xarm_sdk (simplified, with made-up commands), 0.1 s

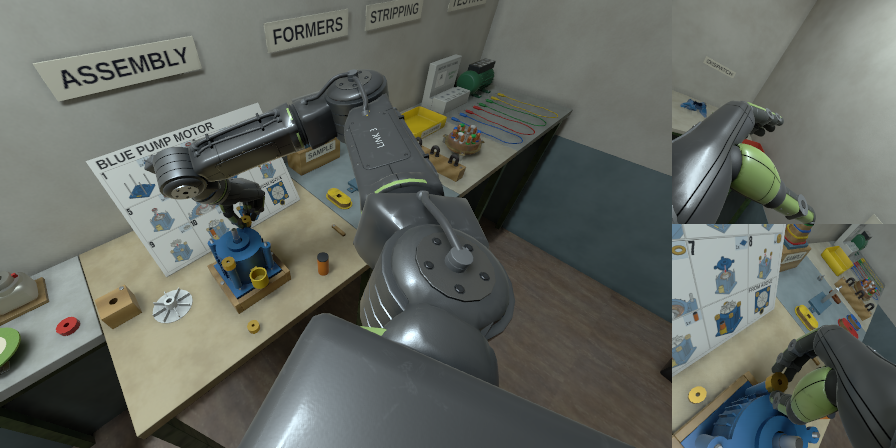R 442 -415 963, 0 0 -100, -5 -100 0, 16, tips 13 31 124, 24 62 125, 7 61 124, -10 43 56, -22 41 51. L 433 335 1411, 95 -26 -16, -30 -91 -29, 96, tips 15 12 123, 21 -106 124, 4 -106 125, -13 -107 122, -28 -104 102. Base. Head -65 45. Camera 55 -73 1427, 30 -64 -71, -91 -43 0
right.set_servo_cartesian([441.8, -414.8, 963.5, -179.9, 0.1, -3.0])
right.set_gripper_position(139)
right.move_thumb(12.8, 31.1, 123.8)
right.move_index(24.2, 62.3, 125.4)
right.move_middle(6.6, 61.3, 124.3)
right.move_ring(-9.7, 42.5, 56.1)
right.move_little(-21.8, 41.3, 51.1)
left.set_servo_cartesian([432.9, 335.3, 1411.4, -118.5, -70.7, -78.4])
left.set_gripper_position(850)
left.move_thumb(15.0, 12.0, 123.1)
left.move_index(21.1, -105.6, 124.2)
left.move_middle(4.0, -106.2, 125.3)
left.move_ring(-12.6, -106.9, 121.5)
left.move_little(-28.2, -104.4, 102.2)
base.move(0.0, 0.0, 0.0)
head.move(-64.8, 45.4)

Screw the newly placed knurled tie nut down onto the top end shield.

right.set_servo_cartesian([442.8, -414.8, 964.5, -179.9, 0.1, 1.5])
right.set_gripper_position(23)
right.move_thumb(12.8, 30.1, 123.8)
right.move_index(23.2, 63.3, 125.4)
right.move_middle(6.6, 62.3, 124.3)
right.move_ring(-9.8, 42.7, 55.9)
right.move_little(-21.4, 41.3, 51.1)
left.set_servo_cartesian([433.5, 335.4, 1411.2, -118.4, -70.7, -78.4])
base.move(-0.1, -0.1, 0.0)
